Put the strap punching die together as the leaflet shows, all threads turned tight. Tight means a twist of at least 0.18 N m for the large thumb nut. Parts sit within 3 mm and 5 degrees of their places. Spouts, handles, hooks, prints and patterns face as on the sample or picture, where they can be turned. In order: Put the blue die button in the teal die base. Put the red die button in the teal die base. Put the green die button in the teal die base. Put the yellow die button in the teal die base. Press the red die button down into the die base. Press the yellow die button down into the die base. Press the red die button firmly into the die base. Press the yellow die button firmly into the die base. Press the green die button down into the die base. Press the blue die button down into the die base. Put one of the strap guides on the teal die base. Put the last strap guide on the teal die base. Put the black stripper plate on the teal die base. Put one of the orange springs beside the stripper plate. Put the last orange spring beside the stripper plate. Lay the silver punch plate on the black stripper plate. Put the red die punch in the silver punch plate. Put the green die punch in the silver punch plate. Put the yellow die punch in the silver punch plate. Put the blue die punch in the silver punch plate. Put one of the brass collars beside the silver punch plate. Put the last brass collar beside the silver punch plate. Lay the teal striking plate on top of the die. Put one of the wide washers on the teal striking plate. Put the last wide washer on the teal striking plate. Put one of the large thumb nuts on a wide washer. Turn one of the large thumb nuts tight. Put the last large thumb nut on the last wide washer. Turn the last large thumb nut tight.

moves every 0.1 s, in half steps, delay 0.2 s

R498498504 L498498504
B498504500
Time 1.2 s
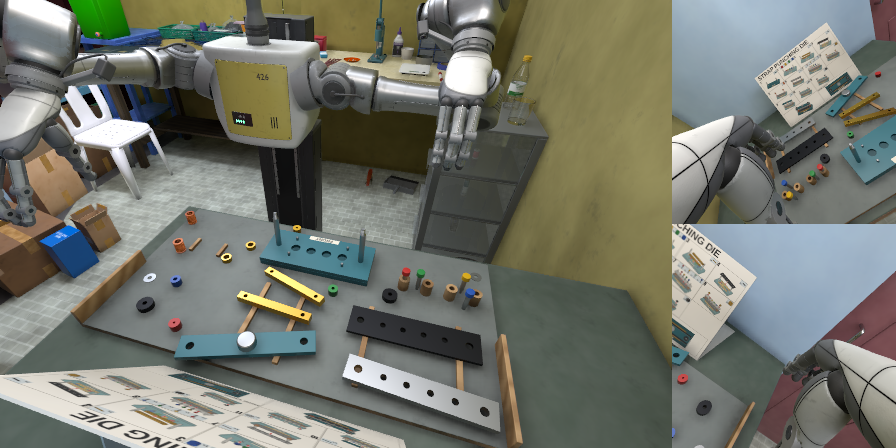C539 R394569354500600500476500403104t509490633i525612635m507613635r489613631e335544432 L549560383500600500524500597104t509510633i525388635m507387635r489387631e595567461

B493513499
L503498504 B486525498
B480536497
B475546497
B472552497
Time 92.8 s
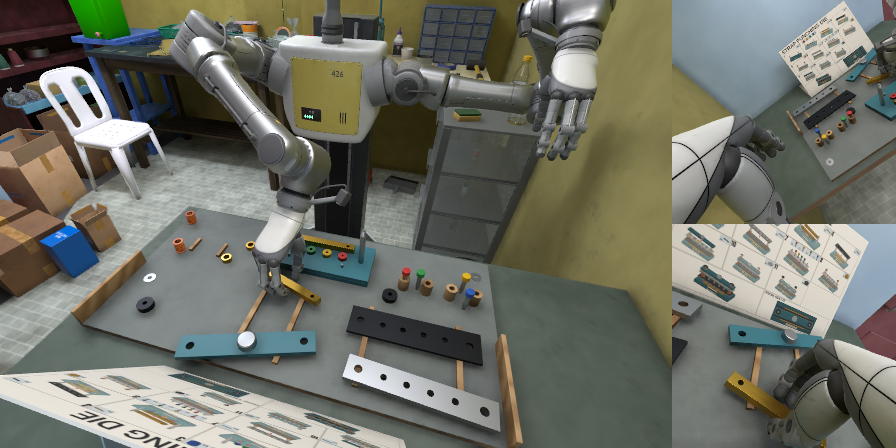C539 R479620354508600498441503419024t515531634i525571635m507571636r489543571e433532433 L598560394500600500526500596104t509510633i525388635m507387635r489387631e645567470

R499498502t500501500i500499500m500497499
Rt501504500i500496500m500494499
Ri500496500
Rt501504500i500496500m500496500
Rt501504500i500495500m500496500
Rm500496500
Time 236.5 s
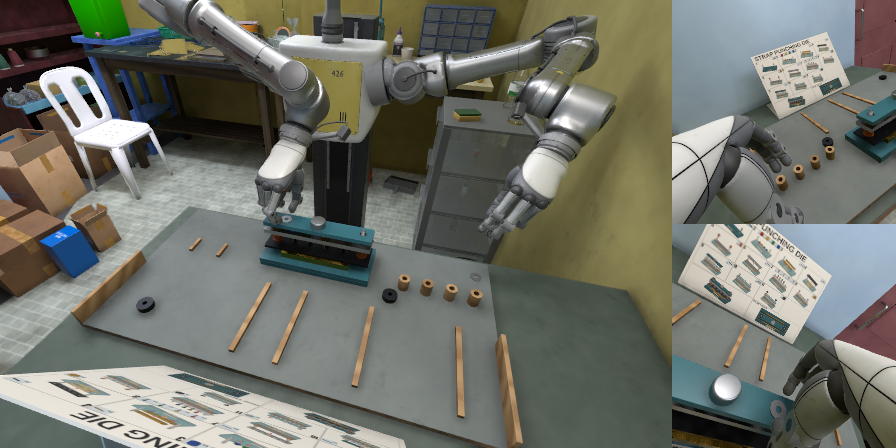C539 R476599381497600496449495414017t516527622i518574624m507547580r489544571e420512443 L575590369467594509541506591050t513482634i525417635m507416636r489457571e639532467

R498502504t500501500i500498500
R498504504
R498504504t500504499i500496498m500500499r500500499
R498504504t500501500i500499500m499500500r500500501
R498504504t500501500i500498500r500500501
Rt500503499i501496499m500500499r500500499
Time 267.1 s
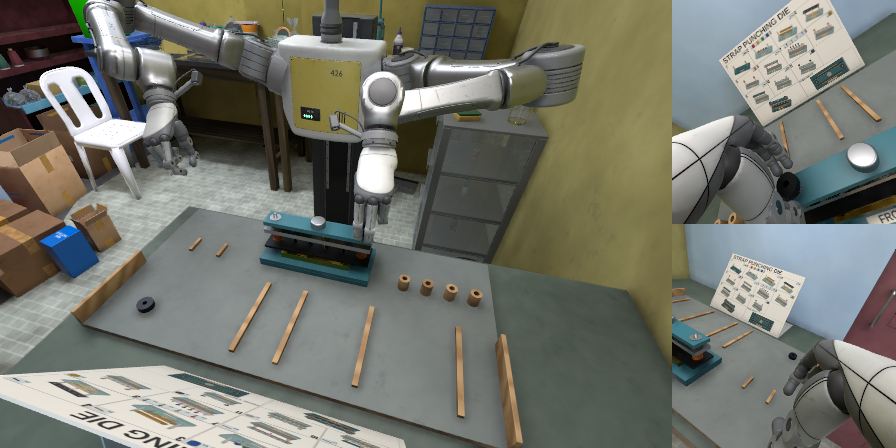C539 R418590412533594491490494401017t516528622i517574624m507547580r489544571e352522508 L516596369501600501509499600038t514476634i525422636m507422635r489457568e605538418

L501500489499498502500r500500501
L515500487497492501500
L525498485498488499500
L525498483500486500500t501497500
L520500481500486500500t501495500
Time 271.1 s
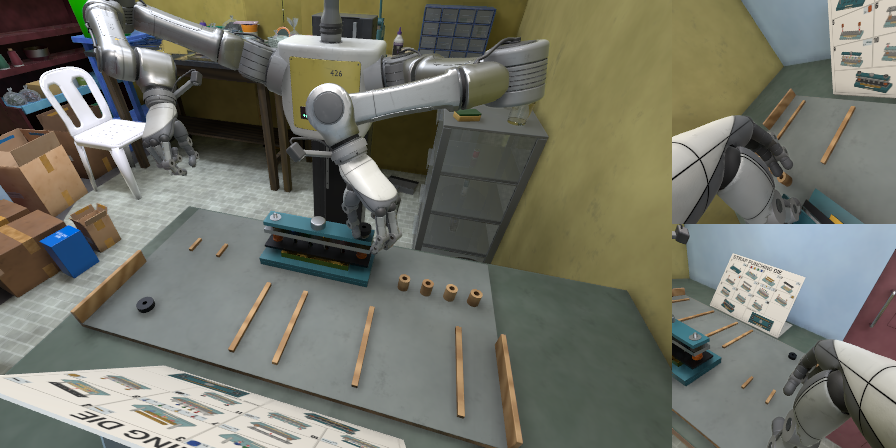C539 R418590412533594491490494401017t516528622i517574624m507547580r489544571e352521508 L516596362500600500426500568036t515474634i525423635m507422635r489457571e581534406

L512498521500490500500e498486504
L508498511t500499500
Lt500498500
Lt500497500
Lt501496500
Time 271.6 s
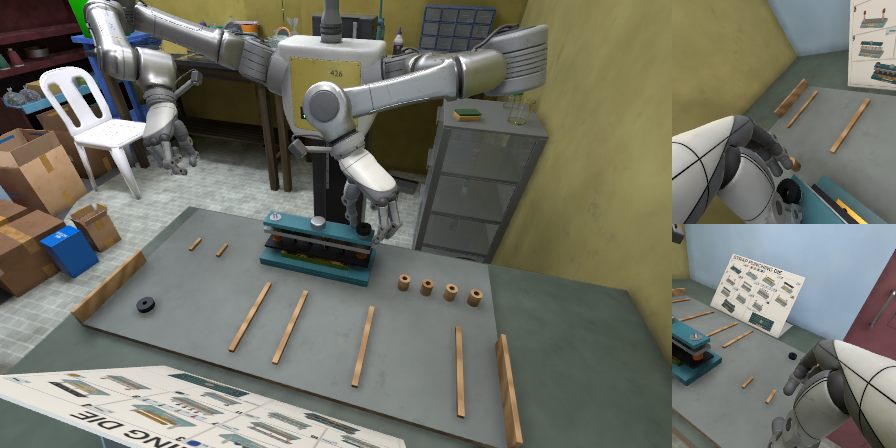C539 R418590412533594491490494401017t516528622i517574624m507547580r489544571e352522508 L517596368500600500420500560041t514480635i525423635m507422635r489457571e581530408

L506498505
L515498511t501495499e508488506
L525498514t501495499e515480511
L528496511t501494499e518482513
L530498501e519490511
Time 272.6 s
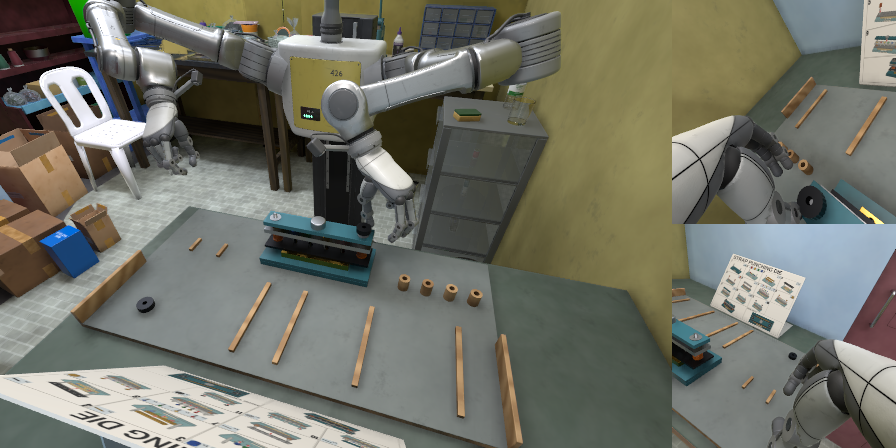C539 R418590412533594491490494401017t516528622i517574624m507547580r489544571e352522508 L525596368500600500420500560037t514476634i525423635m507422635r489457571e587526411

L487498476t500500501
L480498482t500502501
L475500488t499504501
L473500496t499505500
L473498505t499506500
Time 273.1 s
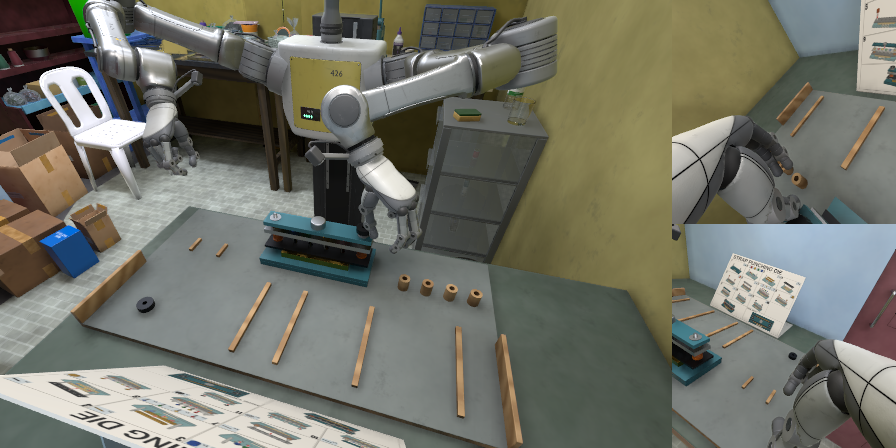C539 R418590412533594491490494401017t516528622i517574624m507547580r489544571e352522508 L523596361500600500420500560032t515471634i525423635m507422635r489457571e584528410

L474498514t499507500
L480498524t499508501
L490498531t499508501
L501498531t499507501
L510500531
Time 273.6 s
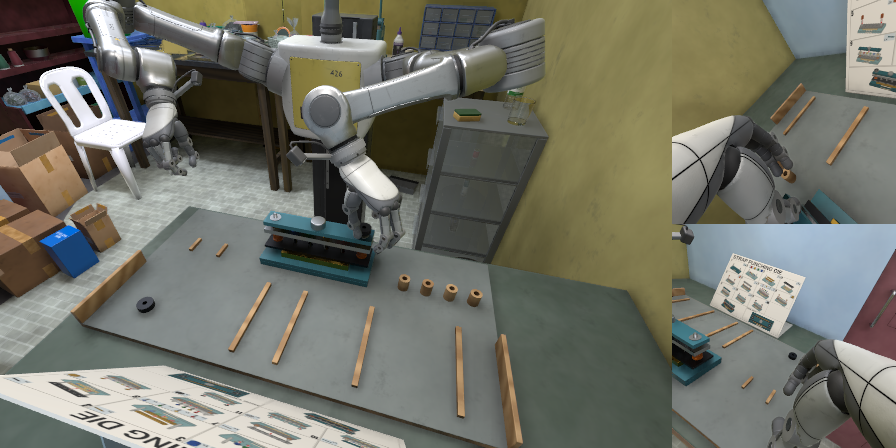C539 R418591412533594491490494401017t516528622i517574624m507547580r489544571e352522508 L516596362500600500420500560035t515474633i525423635m507422635r489457571e578528408

L517500525e508492506
L519500520t500499500e512490508
L522498515t500498500e517500506
L526498510t501497500e522506506
L528498502t501496500e521502507
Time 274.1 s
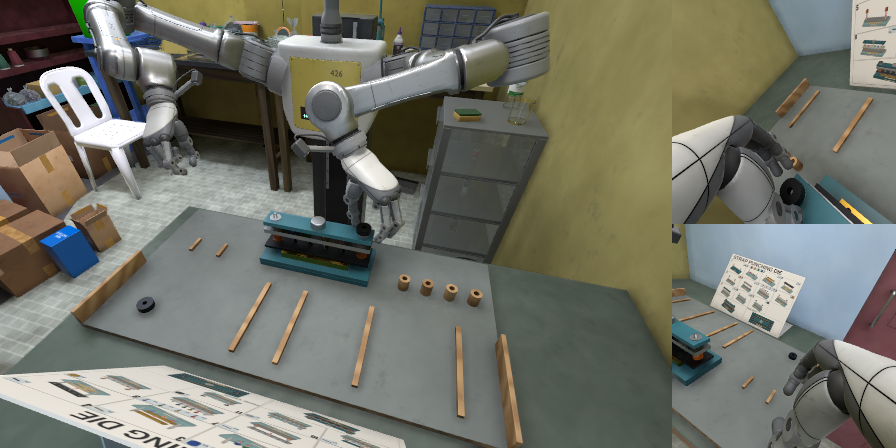C539 R418590412533594491490494401017t516528622i517574624m507547580r489544571e352522508 L518596369500600500420501560042t513481634i525423635m507422635r489457571e581526409

L528500491t501496500
L524498482t501495500
L515500476
L505500471t501493499
L496500470
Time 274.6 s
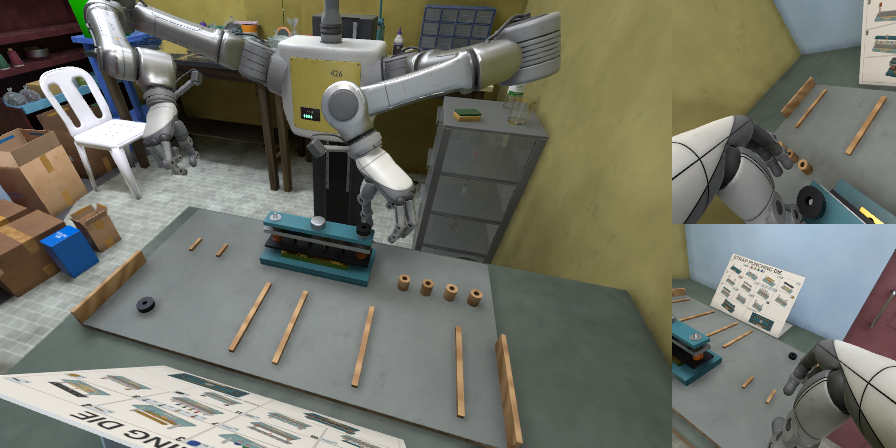C539 R418590412533594491490494401017t516528622i517574624m507547580r489544571e352522508 L525596368500600500420500560041t514480635i525423635m507422635r489457571e587527411

L484500473
L476500480t500501500
L472498489t499503500
L470498497t499505501
L472498507t499506501
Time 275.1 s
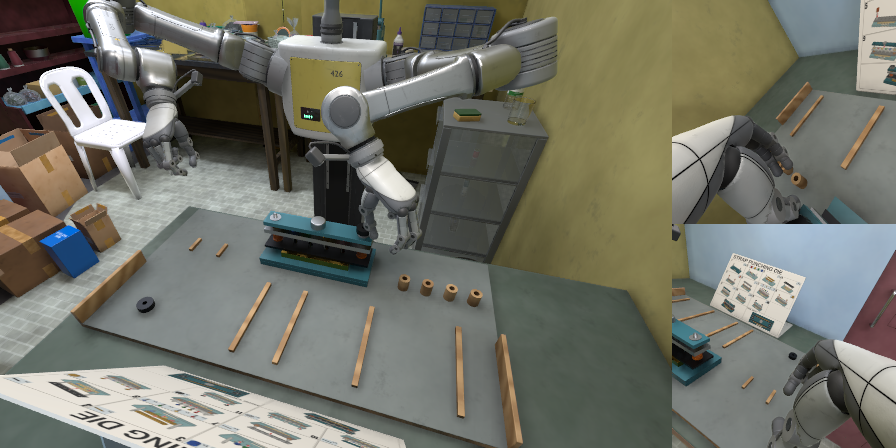C539 R418591412533594491490494401017t516528622i517574624m507547580r489544571e352522508 L524597361500600500420500560032t515470633i525423635m507422635r489457571e584528410

L475498515t499507501
L480498524t499508501
L488498530t498509501
L498498532
L509500533t499507501
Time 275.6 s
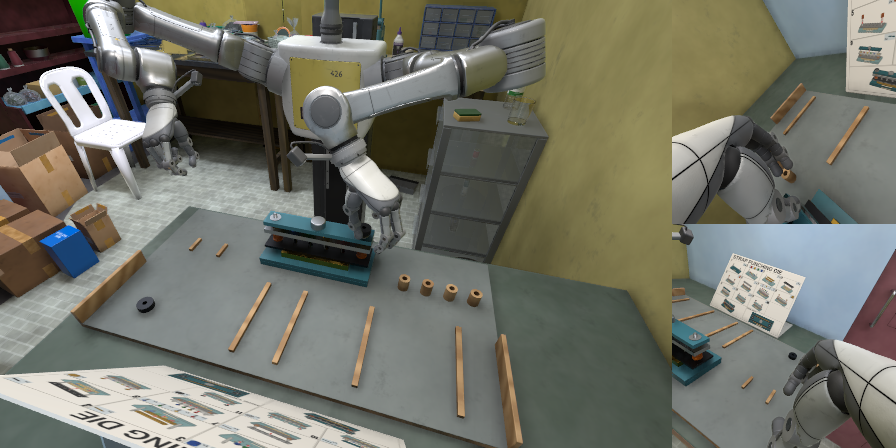C539 R418591412533594491490494401017t516528622i517574624m507547580r489544571e352522508 L517597362500600500420500560033t515472634i525423635m507422635r489457571e578528408

L511500523
Lt500498500
Lt501496499
Lt501495499
Lt501495499
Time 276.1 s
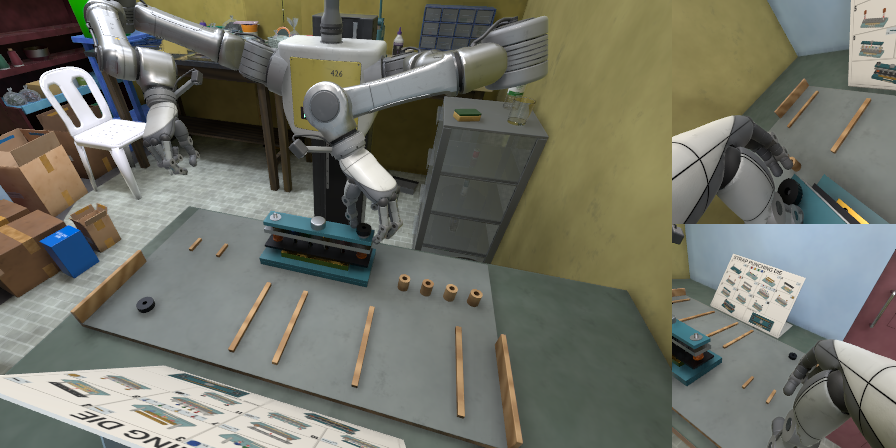C539 R418590412533594491490494401017t516528622i517574624m507547580r489544571e352522508 L517597368500600500420500560042t513481635i525423635m507422635r489457571e580528408

L508498506
L516498512t501495500e508490506
L523498513t501495500e515494507
L528498511t501494500
L530498501
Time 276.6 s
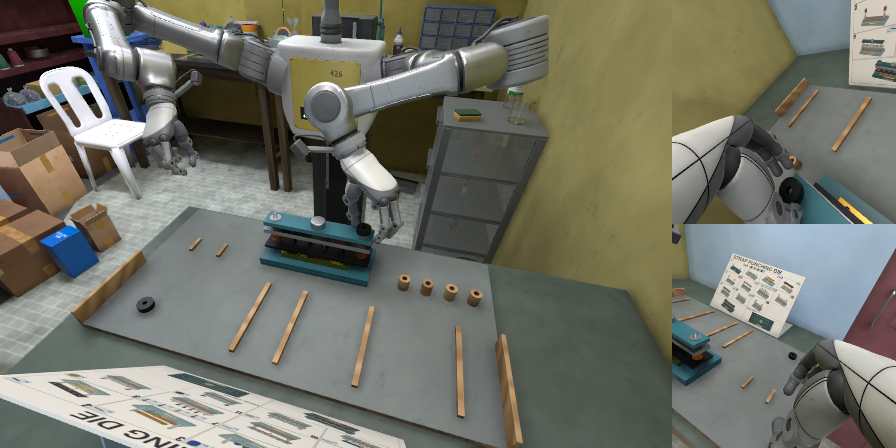C539 R418590412533594491490494401017t516528622i517574624m507547580r489544571e352522508 L518597369500600500420500560040t514479634i525423635m507422635r489457571e581527409

L529498489t501494499
L525500481t501494499
L516500474t501493499
L505498471
L495498473t500500499
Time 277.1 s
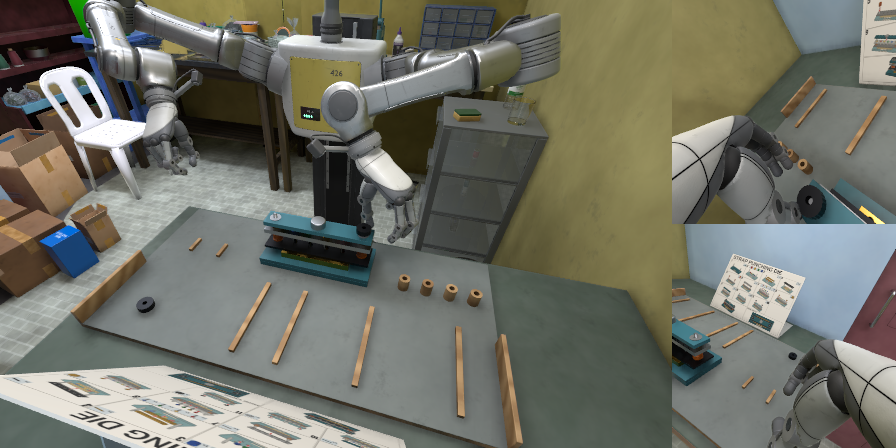C539 R418590412533594491490494401017t516528622i517574624m507547580r489544571e352522508 L525597368500600500420500560038t514476634i525423635m507422635r489457571e587527411

L487498476t500502500
L480498482t499504501
L476498489t499506501
L473500496t499507501
L471500506t499507501
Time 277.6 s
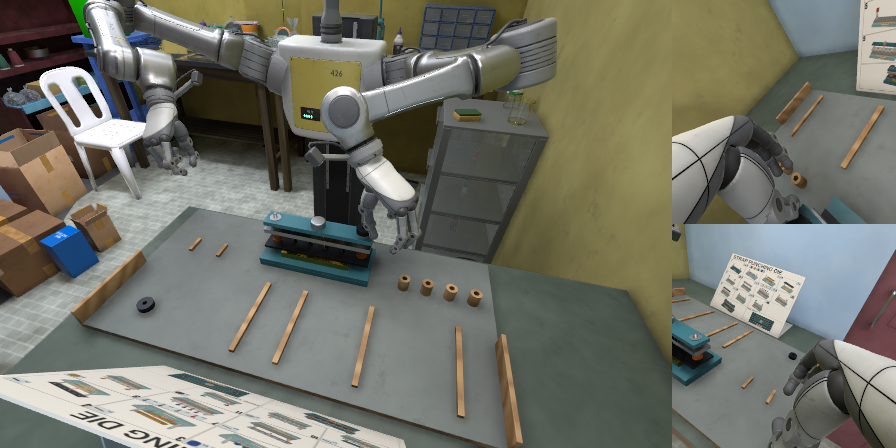C539 R418590412533594491490494401017t516528622i517574624m507547580r489544571e352522508 L523597361500600500420500560032t515470633i525423635m507422635r489457571e584528409

L473500516t499508501
L480498524t499508501
L491498529t499508501e489492499
L501498531
L508500530
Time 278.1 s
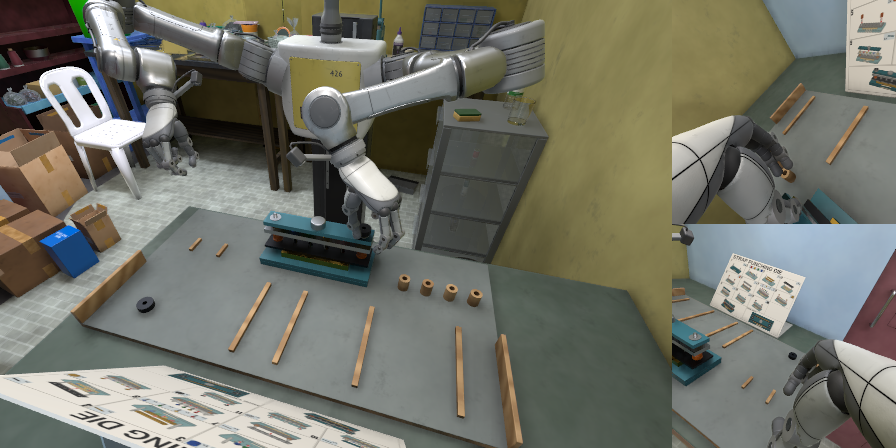C539 R418591412533594491490494401017t516528622i517574624m507547580r489544571e352522508 L516597362500600500420500560037t514475634i525423635m507422635r489457571e578528407

L514500526t500500501
L519500520t501496500
L524498515t501495499
L526498510
L528498502t501496499
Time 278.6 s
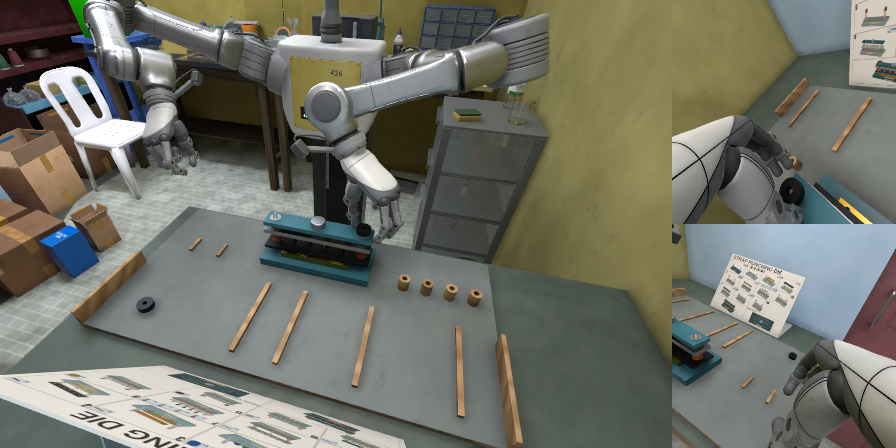C539 R418590412533594491490494401017t516528622i517574624m507547580r489544571e352521508 L518597369500600500420500560042t513480635i525423635m507422635r489457571e581527409

L528500491t501496499
L524500482t501495499
L516500474
L505498471t501494500
L494498471
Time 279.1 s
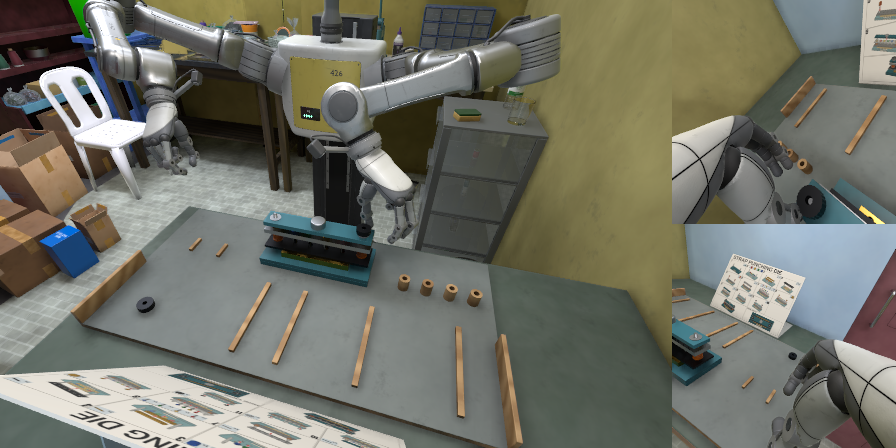C539 R418590412533594491490494401017t516528622i517574624m507547580r489544571e352522508 L525597368500600500420500560040t514478634i525423635m507422635r489457571e587527411

L483498475
L478500481t500502500
L475500488t499504500
L471498495t499505501
L471498506t499506501
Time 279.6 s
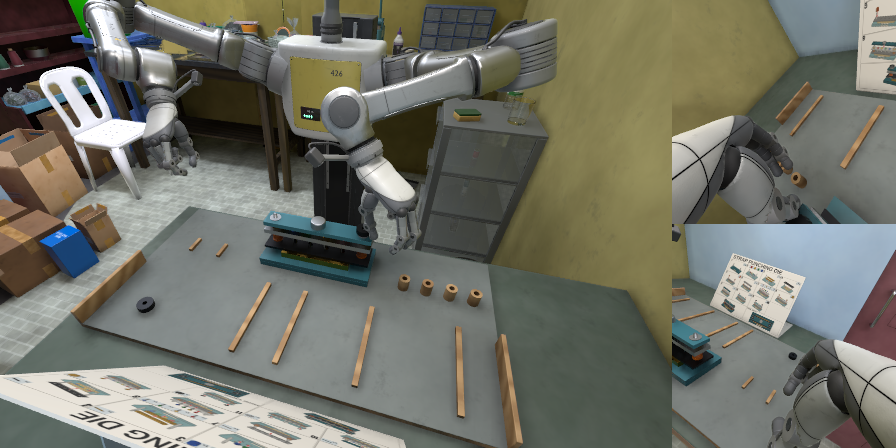C539 R418591412533594491490494401017t516528622i517574624m507547580r489544571e352521508 L523597361500600500420500560031t515470633i525423635m507422635r489457571e584529409

L474498514t499507501e472494494
L480500524t499508501
L488498530t499508501
L501498531t499507501
L511498529
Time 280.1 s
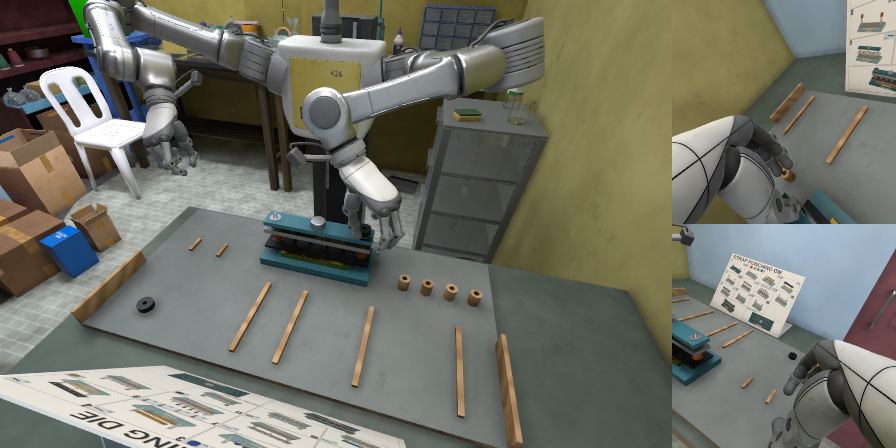C539 R418591412533594491490494401017t516528622i517574624m507547580r489544571e352522508 L516597362500600500420500560035t515474634i525423635m507422635r489457571e578528408

L510500520t500501500
L507500510t500499500
Lt501497499
Lt501496499
hold
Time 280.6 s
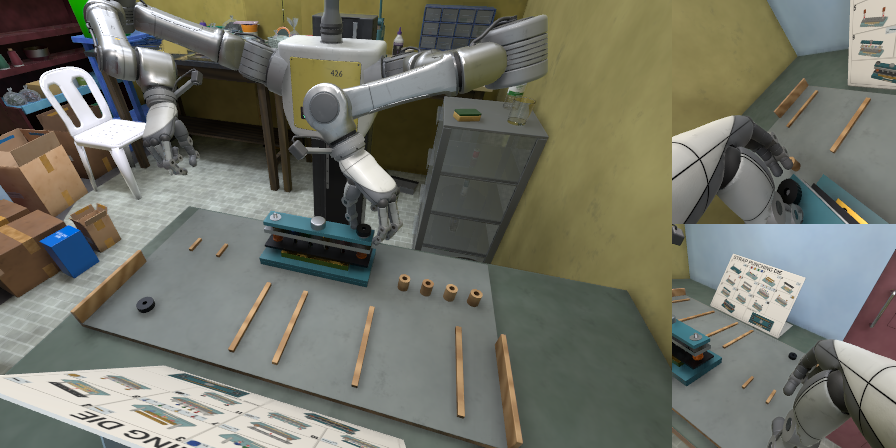C539 R418590412533594491490494401017t516528622i517574624m507547580r489544571e352522508 L517597368500600500420500560042t513480635i525423635m507422635r489457571e580527408

L498498504t501496500
L495498506t501495500e487492499
L494496508e484482501
L493496510e484484501
L496498509t500501500e487490500
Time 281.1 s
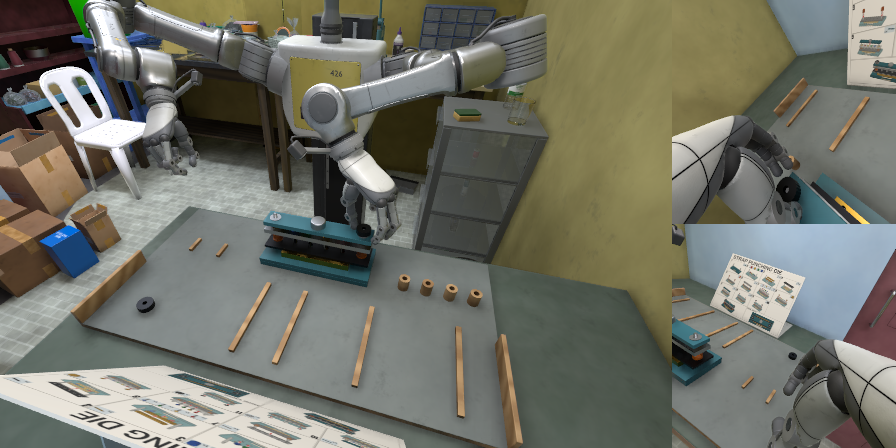C539 R418590412533594491490494401017t516528622i517574624m507547580r489544571e352522508 L516597368500600500420500560038t514476634i525423635m507422635r489457571e579526408

L498498504e491494500
hold
hold
hold
Lt501497500i500503500m500504500
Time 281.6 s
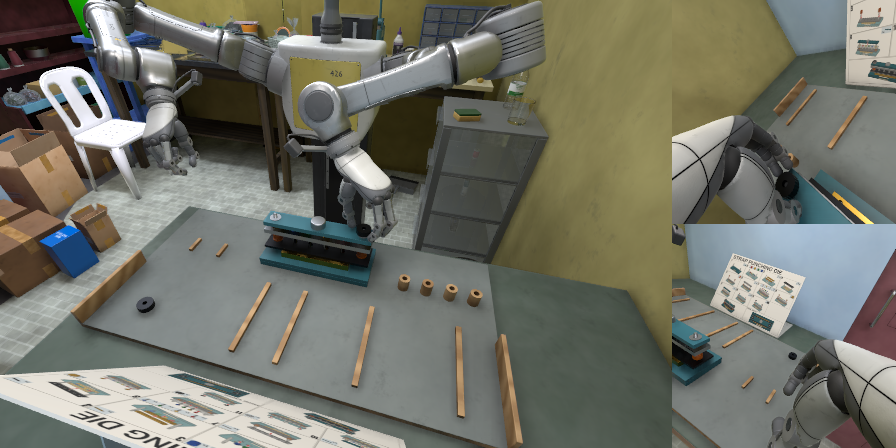C539 R418590412533594491490494401017t516528622i517574624m507547580r489544571e352522508 L515597369500600500420500560037t514476634i525423635m507422635r489457571e577523409

Lt501495500i500504500m500505500
Li500504500m500505500
Lt501496500i500505500m500505500
Lt501496500i500504500m500505500
Li500505500m500501500
Lt500501500i500505500m500499499
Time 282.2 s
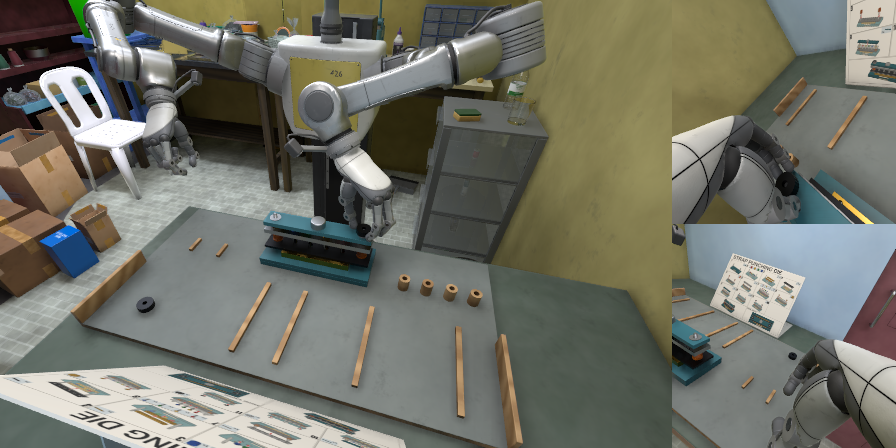C539 R418590412533594491490494401017t516528622i517574624m507547580r489544571e352522508 L515597369500600500420500560026t515470634i525428635m507428636r489457571e577523409

Li500502500
Lt500494499m500505499r500500499
Lt501489497i499504498m500508498r500500497
Lt501492499i499503499m500506499
Lt500492498i499504498r500500497
L501498503500516500500t500491498i499505499m499506498r500500497
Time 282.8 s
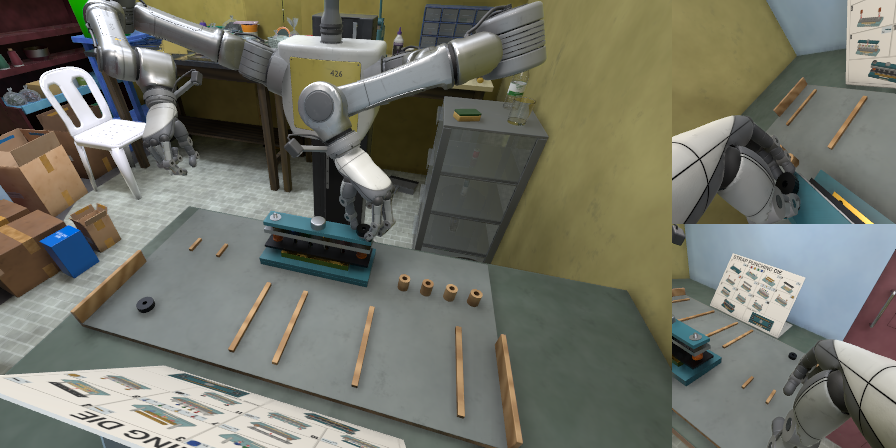C539 R418590412533594491490494401017t516528622i517574624m507547580r489544571e352522508 L515597369500600500420500560023t515469634i526431636m507429635r489457570e577523409

L501498503500548500500t501490498m499507498r500500497
L503498504500572500500t500490498r500500497
L503498504500582500500t500489497r500499497
L503500504499586502500t501487496i499506498m500508497r500499497e580514531
L503500504501588503500t501486496i499507498r500499497
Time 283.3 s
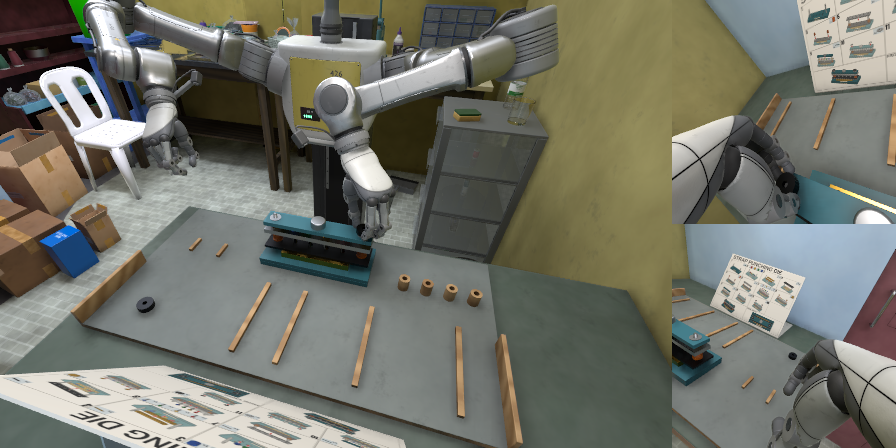C539 R418590412533594491490494401017t516528622i517574624m507547580r489544571e352522508 L515597369501600500448501586022t515468634i525431635m506429636r489457565e584524411

L503498504501592503500t500485496
L503498504501598503500t500486496r500499498e576514544
L503498504499600502500t500486496m500508497
L503498504499602502500t500486496r500498499
L504498502501598503500t500486496
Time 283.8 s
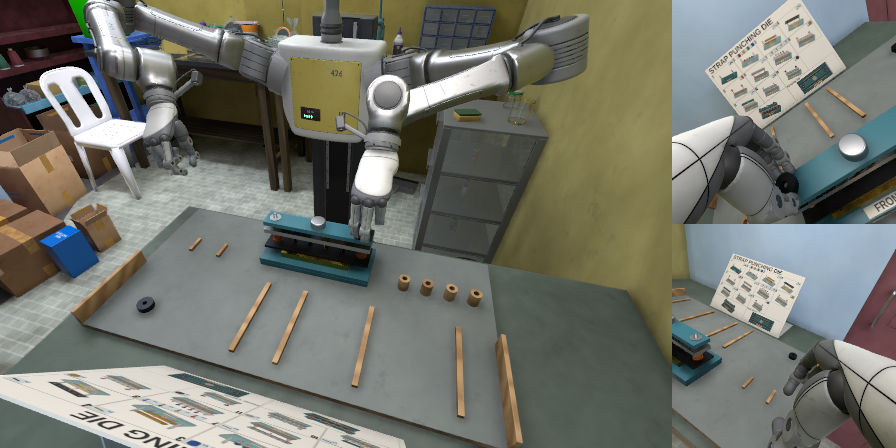C539 R418590412533594491490494401017t516528622i517574624m507547580r489544571e352522508 L515597370501600500531499595022t515468634i525431635m506430635r489455561e605528421

L504498502501590503500t500486496
L504498500501582503500t500486496
L503498499502580501500t500486496e489520482
L503498499502584501500t500486496e483550466
L503498499502588501500t499486496
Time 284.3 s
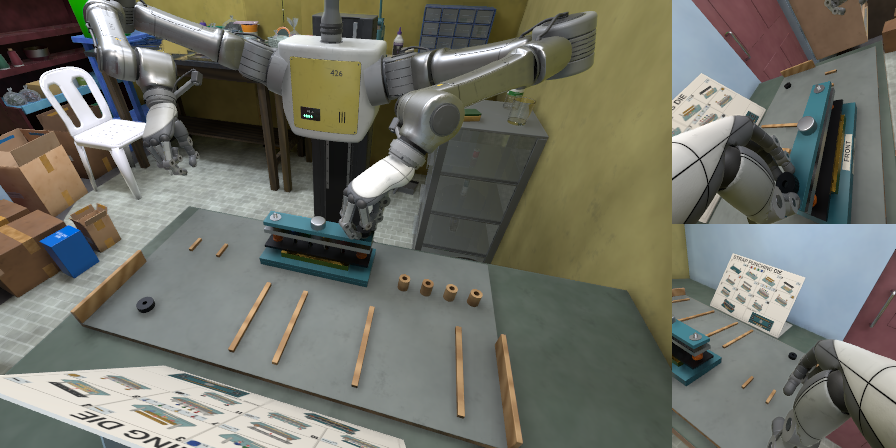C539 R418590412533594491490494401017t516528622i517574624m507547580r489544571e352522508 L516597370501600499591499541021t516468634i525431635m506430635r489453560e611527427

L502498501502590501500t499486496
L500498500502590501500t499486496
L500498500502588501500t499486496m500509497
L500496500503586499500t499486496e425524452
L500496500503582499500t499486496
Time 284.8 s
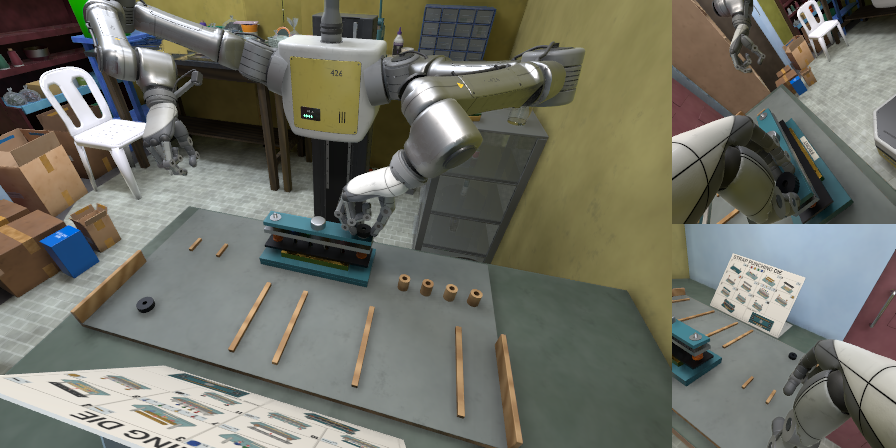C539 R418590412533594491490494401017t516528622i517574624m507547580r489544571e352521508 L516597370500600499592500462021t516468634i525431635m507430635r489453560e604539417

L499496502503560499500t499486496
L499496502501528498500t499486496
Lt499486496
Lt499486496
Lt499486496
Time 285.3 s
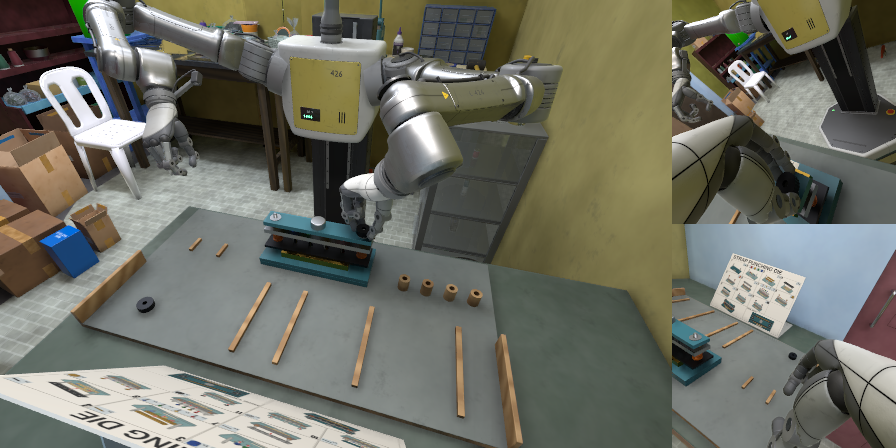C539 R418590412533594491490494401017t516528622i517574624m507547580r489544571e352522508 L516597370499600499562500422021t516468634i525431635m507430635r489453560e591543408

Lt498486496
Lt499490498i500505499m500506498
Lt500497499i500501499m500502499
Lt500501500i500499500m500499500
hold
Li499499500m500499500
Lt500501500i500499500m500499500
Lt500503500i500496500m500497500
Lt499507500i500493500m500495500r500502503
Lt499505500i500494500r500503507
